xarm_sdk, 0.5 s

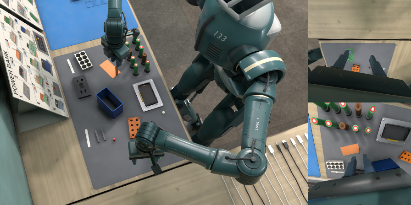R 421 -129 109, 0 0 -100, -38 92 0, 21. L 457 296 137, 0 0 -100, 98 -22 0, 62. Base. Camera 662 723 1432, -21 -42 -88, -93 35 6
right.set_servo_cartesian([420.9, -129.0, 108.9, -180.0, -0.2, -157.7])
right.set_gripper_position(160)
left.set_servo_cartesian([456.7, 296.0, 137.4, -179.7, 0.0, 77.2])
left.set_gripper_position(478)
base.move(0.0, 0.0, 0.0)

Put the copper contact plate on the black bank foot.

right.set_servo_cartesian([420.5, -130.0, 97.4, -180.0, -0.5, -157.4])
left.set_servo_cartesian([457.0, 296.1, 137.3, -179.8, -0.3, 77.2])
